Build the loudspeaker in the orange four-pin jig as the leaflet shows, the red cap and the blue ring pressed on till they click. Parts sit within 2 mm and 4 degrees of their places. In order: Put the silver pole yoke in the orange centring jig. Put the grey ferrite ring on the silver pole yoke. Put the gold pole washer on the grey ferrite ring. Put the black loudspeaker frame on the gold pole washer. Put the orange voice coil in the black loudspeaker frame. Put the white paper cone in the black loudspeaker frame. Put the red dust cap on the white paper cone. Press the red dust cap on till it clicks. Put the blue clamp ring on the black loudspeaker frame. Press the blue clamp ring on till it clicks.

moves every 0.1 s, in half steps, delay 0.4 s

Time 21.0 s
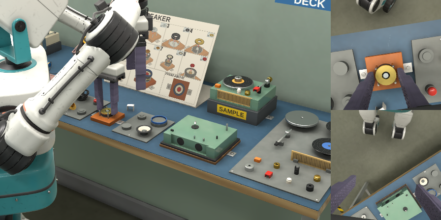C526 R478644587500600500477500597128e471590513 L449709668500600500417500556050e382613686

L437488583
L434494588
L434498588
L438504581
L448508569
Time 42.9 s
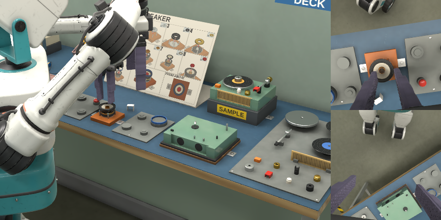C526 R478644587500600500477500597128e471590513 L447700672500600500417500556037e377644692

L476518549e477504492
L487518527e484504495
L496510514
hold
hold
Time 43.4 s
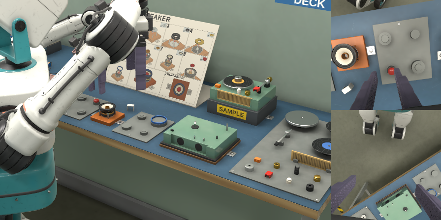C526 R478644587500600500477500597128e471590513 L438702692501600499417501556037e369663687

hold
L501522498500500500492e492500497
L501540498e486498496
L498538499e486498496
L500524500
L500514500
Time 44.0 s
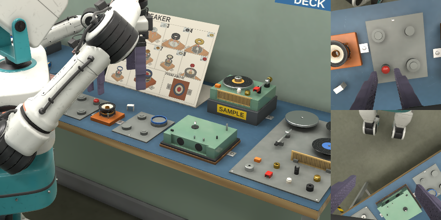C526 R478644587500600500477500597128e471590513 L437703695500600500417500556037e367663687

L500508500
hold
hold
L500498500500500500489
hold
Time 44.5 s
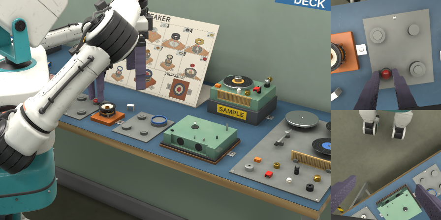C526 R478644587500600500477500597128e471590513 L437711695500600500417500556029e365663686

hold
hold
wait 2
L500498500
L500478500500500500497
L502458497
